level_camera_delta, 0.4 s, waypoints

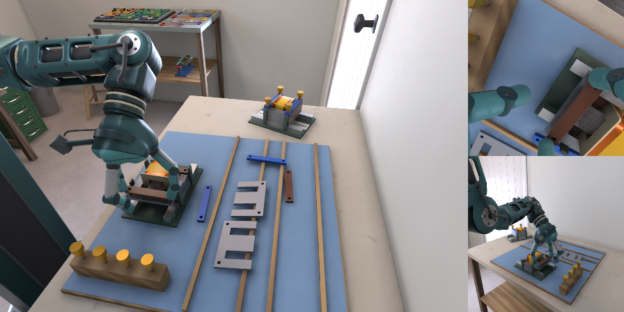R -186 368 329, -4 98 -18, 22 19 96, 75, tips 0 -25 148, 47 27 153, -51 29 152. Base. Camera 455, -2 64 77, 100 3 0

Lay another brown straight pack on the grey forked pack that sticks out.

R501500504492507501484t500500500i468481492m533481494 B500500500
